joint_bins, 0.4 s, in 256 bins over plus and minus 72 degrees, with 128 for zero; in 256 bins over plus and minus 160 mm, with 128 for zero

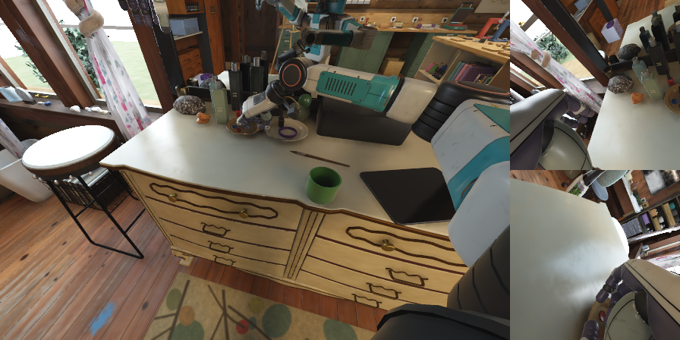R joints 83 66 -76 94 92 -52 -43, 606 -319 946, 31 -17 -94, 50 87 1, 10, tips 17 27 104, 18 68 105, 7 36 87, -9 32 78, -18 32 70. L joints 122 2 -77 67 75 -97 63, 577 -105 1239, 0 0 -100, -100 0 0, 93, tips 15 10 122, 21 -103 119, 4 -105 123, -13 -106 119, -28 -102 98. Torso joints 345. Camera 131 -42 1263, 63 -37 -68, -51 -86 0

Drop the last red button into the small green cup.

127 106 126 103 102 136 146 27 128 128 128 128 128 128 128 128 128 128 128 128 128 128 128 128 128 128 128 128 128 128 255 128 128 128 128 128 128 128 128 128 128 128 128 128 128 128 128
